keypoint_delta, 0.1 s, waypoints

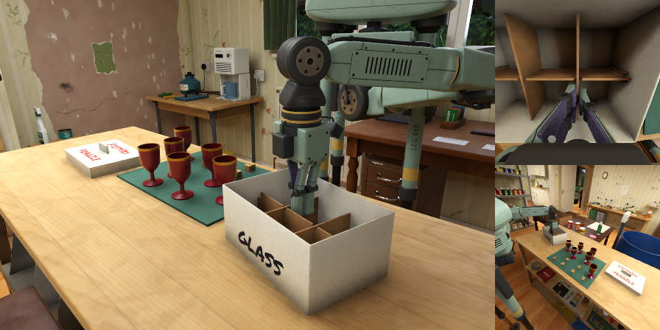R 83 280 561, 0 100 0, -51 0 86, 2. Base. Camera 1208, -1 34 94, 100 3 0

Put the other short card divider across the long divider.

R500499500497501504502501496 B500500500
